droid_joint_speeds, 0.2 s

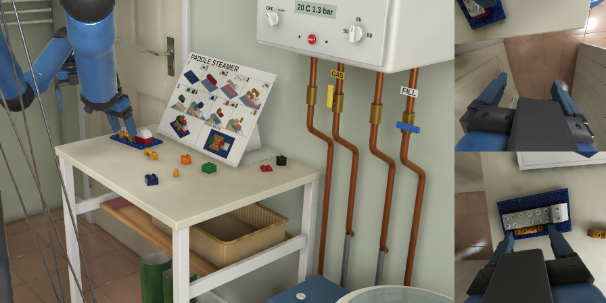R joints -44 36 58 -14 -82 52, 557 162 41, 31 -4 -95, -13 -99 0, 72. L joints 18 20 97 1 -112 -140, 535 363 104, 9 1 -100, -84 53 -7, 94. Torso joints 678. Base. Camera -801 -1161 677, 78 52 -35, 56 -82 2

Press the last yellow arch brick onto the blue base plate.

[0.11, -0.29, 0.83, 0.15, -0.51, -0.12, 0.23, -0.32, -0.22, 0.24, 0.04, 0.10, 1.19, 0.05, 0.000, 0.000, 0.000, 0.00]
